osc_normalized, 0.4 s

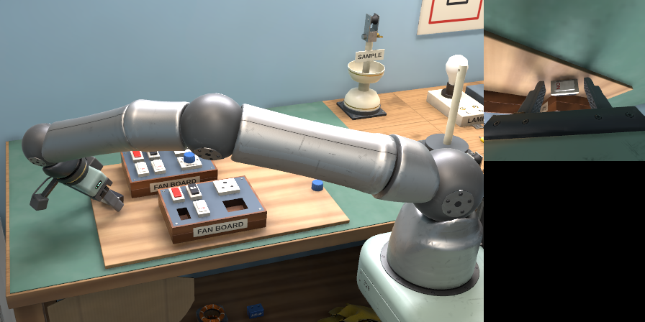R 542 -420 832, -45 -33 -83, 59 -81 1, 63. Base. Camera 618 704 1578, -27 -82 -51, -95 31 2

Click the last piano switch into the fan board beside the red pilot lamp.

[0.002, 0.000, -0.004, 0.000, 0.000, 0.000, 0.59, 0.000, 0.000, 0.000]
